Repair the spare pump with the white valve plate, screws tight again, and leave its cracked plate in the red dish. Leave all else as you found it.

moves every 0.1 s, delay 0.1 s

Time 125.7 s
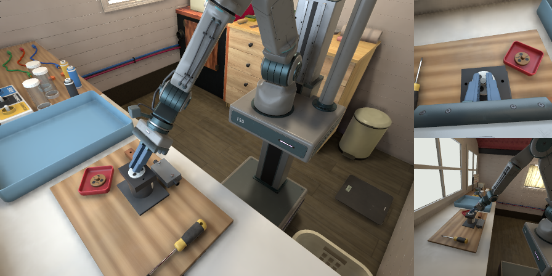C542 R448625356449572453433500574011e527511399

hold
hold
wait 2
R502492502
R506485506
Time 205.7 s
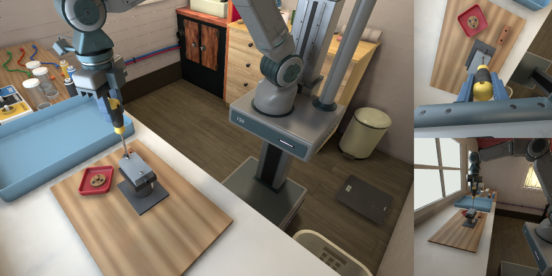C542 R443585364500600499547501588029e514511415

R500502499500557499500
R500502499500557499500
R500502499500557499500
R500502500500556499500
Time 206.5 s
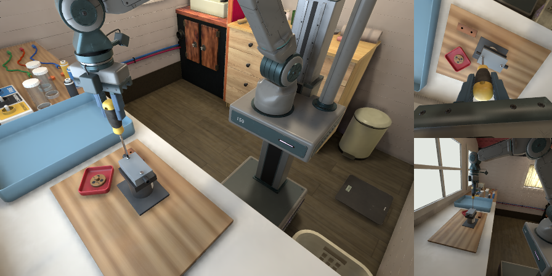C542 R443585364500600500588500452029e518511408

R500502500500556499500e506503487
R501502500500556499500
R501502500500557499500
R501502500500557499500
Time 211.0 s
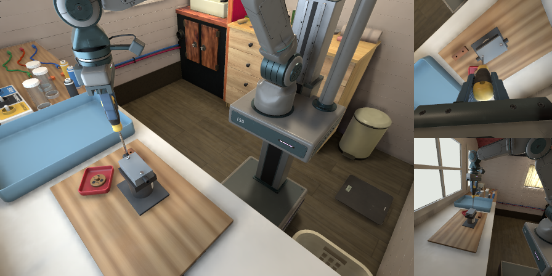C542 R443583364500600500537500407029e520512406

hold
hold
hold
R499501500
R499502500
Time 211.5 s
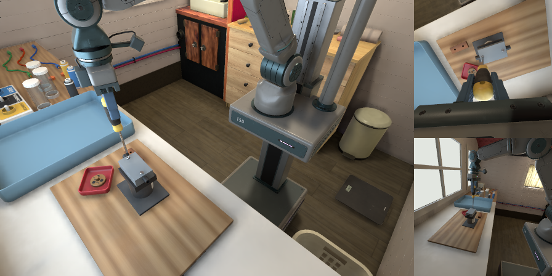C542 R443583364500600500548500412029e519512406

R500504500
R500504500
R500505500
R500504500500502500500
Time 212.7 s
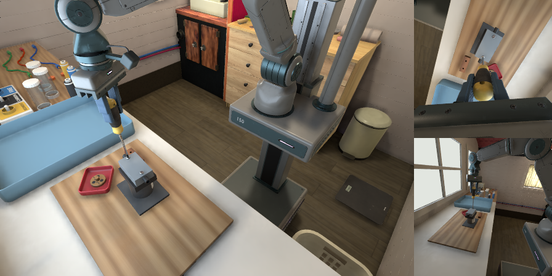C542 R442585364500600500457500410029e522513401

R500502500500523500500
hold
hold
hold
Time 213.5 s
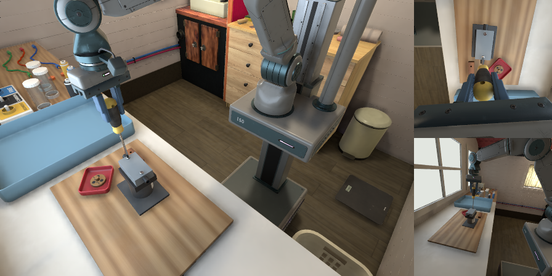C542 R442585364500600500441500420029e522513400

R500493500
R500490499500502500500
R503489495500513500500
R505489489500526500500
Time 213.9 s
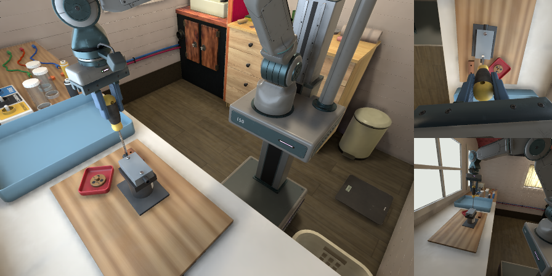C542 R443582364500600500436500423029e522513400

R508491482500540500500e508504484
R509491478499550500500
R511492477500555500500
R510491477500555500500
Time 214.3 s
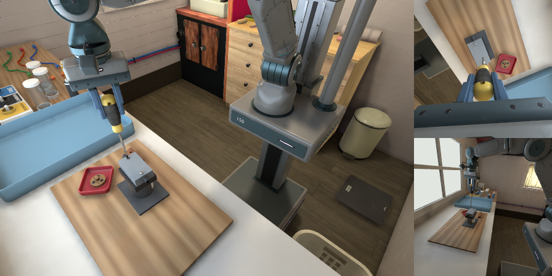C542 R446578356500600500403500478029e526515394

R510491477500555500500
R510492477499554500500
R509493480499547500500
R508494485500537499500
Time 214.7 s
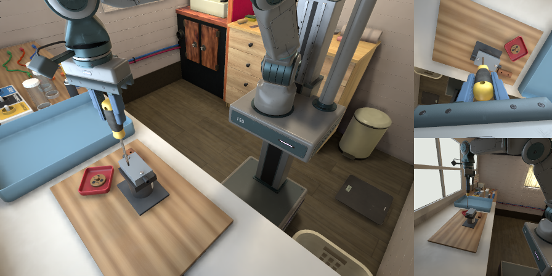C542 R450575346499600500413500548029e529518387

R504496491500522500500
hold
R500500500
hold
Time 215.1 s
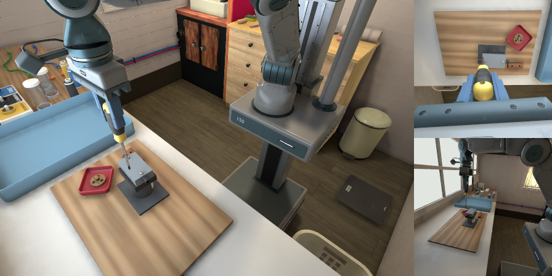C542 R451574344499600500424499564029e530519385

R501500500
R505501497498500501500
R510503493495501504500
R518504487492502507500
R525505482489502510500
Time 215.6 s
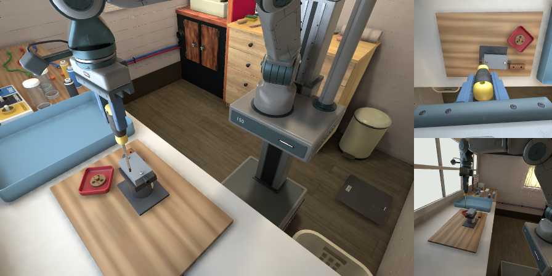C542 R454575342496600496424500565029e536515387

R530507478487502512500
R533507476487502513500
R533507476486502513500
R533507476486502513500e535485521
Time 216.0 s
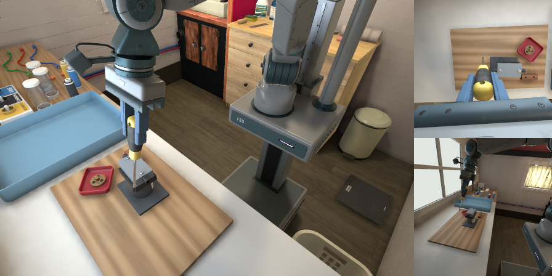C542 R466578333479595479426499567029e552506396

R532507477486502512500e535490516
R532509476486502513500e536494509
R528515478486502513500e533498503
R523522482486501513500e527501499
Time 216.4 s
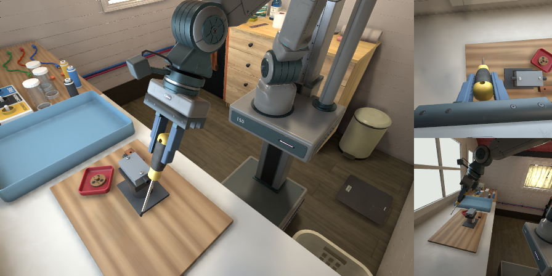C542 R479582324462584461428499569029e566503401

R514525488489501510500e513502497
R507525494492501508500e499501498
R503525497494501506500
R503526498494501506500
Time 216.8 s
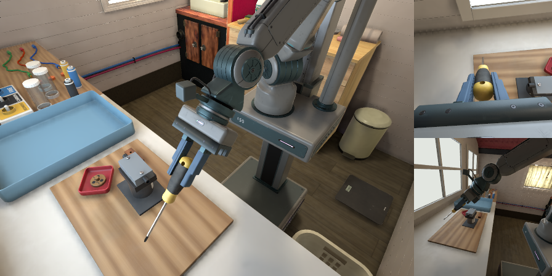C542 R485592319451572451429500571029e567503400

R502523499495501505500
R500520500495500505500
R500519499496500504500
R500520499496500504500e473505497
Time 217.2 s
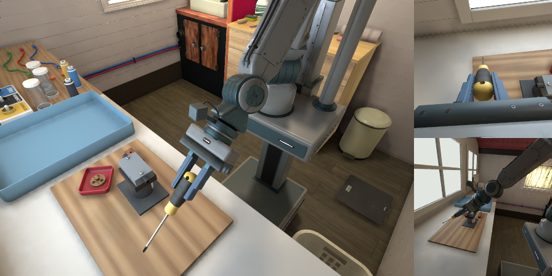C542 R485602319445564447430499571029e554503401

R501526498495500505500e472509490
R500538499493500507500e462517480
R501547499491500508500e455527471
R501548499491500509500e451534469
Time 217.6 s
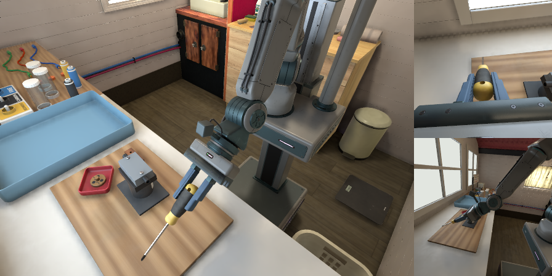C542 R485614319440555442430499572029e540509394

R501540499492500508500e454536473
R501529500494500506500e463530481
R500518500496500504500e474521489
hold
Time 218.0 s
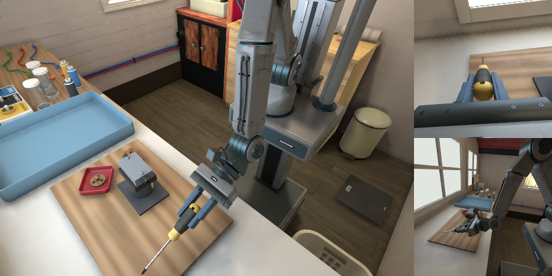C542 R485629319435543437431500572029e525522385

hold
R500499500
hold
R500503500500500500509
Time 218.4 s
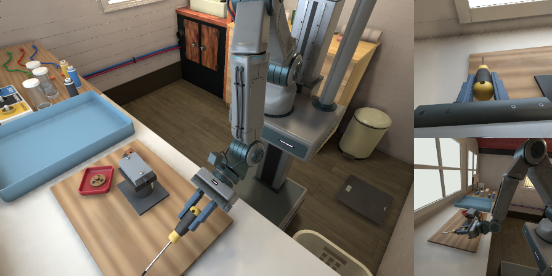C542 R485630319435542437430500572029e524522385

R500509500e488508499
R501515501e479515498
R502520502e475520497
R504522503500499500500e475522497
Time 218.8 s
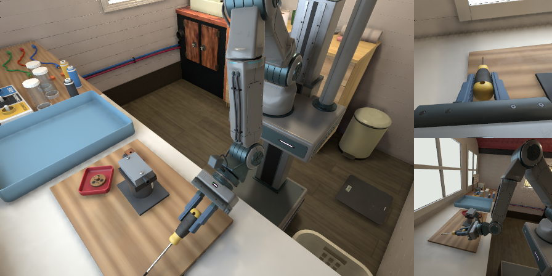C542 R486635319435542437431500572029e517527384

R505522504e475524497
R504522504e475524499
R503520503e477523501
R502517502e479520502
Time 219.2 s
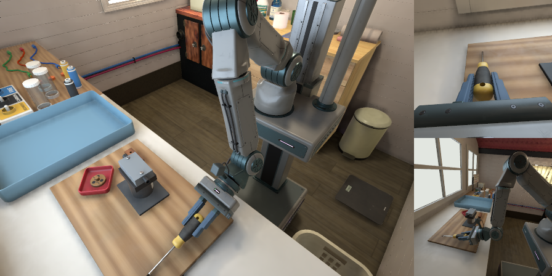C542 R487643320435542437430499571030e507537383

R502513502e483517502
R501510501e488513501
R501506501
hold
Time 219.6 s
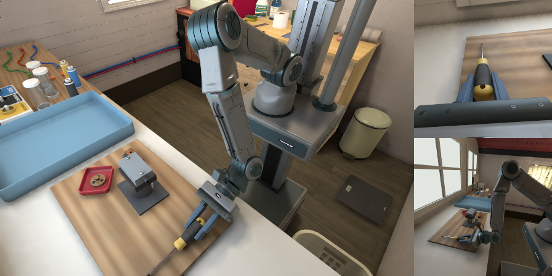C542 R488648321435542437430500571030e502543383

hold
R500501500500500499522
hold
R500500500
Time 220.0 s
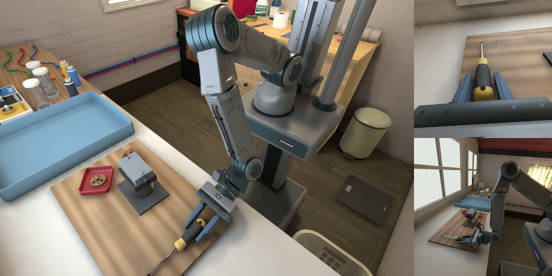C542 R488649321435542436430500571052e502543383

hold
hold
hold
R501491501
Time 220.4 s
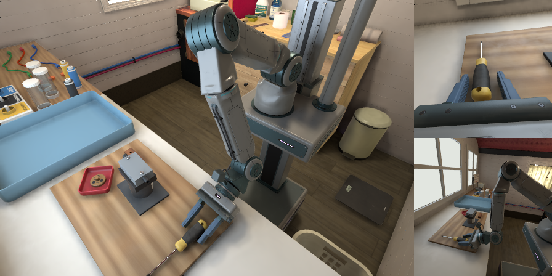C542 R488648321435542436430500571052e502543384

R502481503
R505467505501500500500
R508457508502500499500
R513450512504500496500
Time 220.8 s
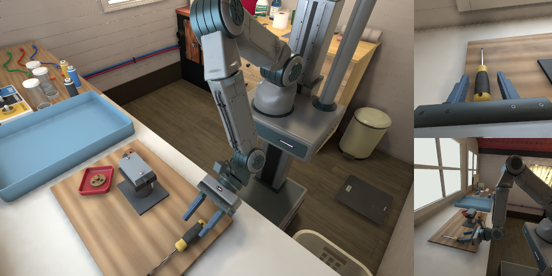C542 R490637323436543437430500571052e507531390

R517450517506501494500
R519453518506501493500
R519459516506500494500
R514469512505500495500
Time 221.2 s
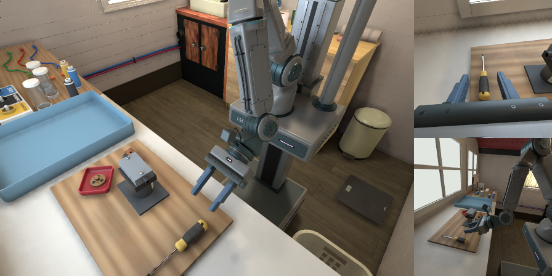C542 R497618330439553441430500572052e523509406

R509479508504500496500
R504490504
hold
hold
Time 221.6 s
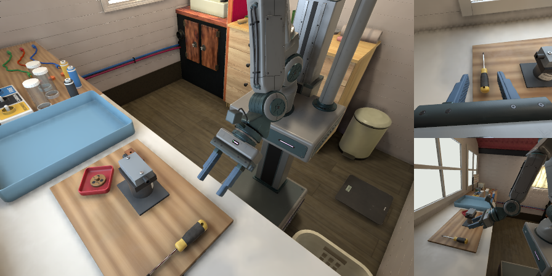C542 R500612332441558443430500572052e531504412

hold
hold
hold
hold
